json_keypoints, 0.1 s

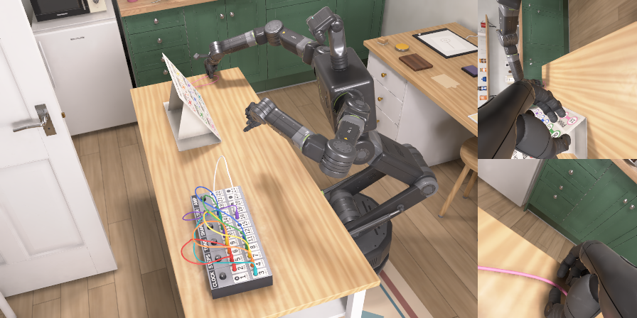R 577 -650 -4, 7 2 -100, 24 -97 0, 8, tips 18 30 107, 18 63 108, 6 43 74, -10 40 66, -22 39 60. L 446 127 192, 56 -32 -77, 50 86 0, 24, tips 15 -27 124, 24 -66 125, 6 -67 125, -10 -40 66, -22 -39 59. Base. Camera 561 1575 1213, -4 -78 -63, -99 10 -6
{"right": {"points": [569.4, -652.6, 115.9, 574.0, -636.8, -3.7, 580.6, -663.9, -3.8], "thumb": [17.7, 30.3, 106.7], "index": [17.7, 63.1, 107.5], "middle": [6.2, 43.2, 74.0], "ring": [-9.9, 40.4, 66.2], "little": [-21.5, 39.1, 59.9]}, "left": {"points": [378.9, 166.1, 284.2, 457.0, 146.6, 192.4, 434.6, 108.2, 192.3], "thumb": [15.0, -27.0, 124.2], "index": [23.7, -66.4, 125.4], "middle": [6.4, -66.6, 125.0], "ring": [-10.3, -40.0, 66.0], "little": [-21.6, -39.2, 59.4]}, "base": [0.0, 0.0, 0.000]}

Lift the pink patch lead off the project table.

{"right": {"points": [570.2, -652.4, 113.7, 575.0, -636.6, -5.9, 581.6, -663.7, -6.0], "thumb": [17.6, 30.7, 106.4], "index": [17.5, 63.3, 107.6], "middle": [6.5, 43.3, 73.9], "ring": [-10.2, 40.5, 66.0], "little": [-21.1, 38.9, 59.1]}, "left": {"points": [378.9, 166.3, 284.2, 457.0, 146.7, 192.4, 434.6, 108.4, 192.3], "thumb": [15.0, -26.6, 124.1], "index": [23.6, -66.9, 125.5], "middle": [6.5, -66.8, 125.0], "ring": [-10.3, -39.9, 66.0], "little": [-20.7, -39.3, 59.9]}, "base": [0.1, -0.1, -0.001]}
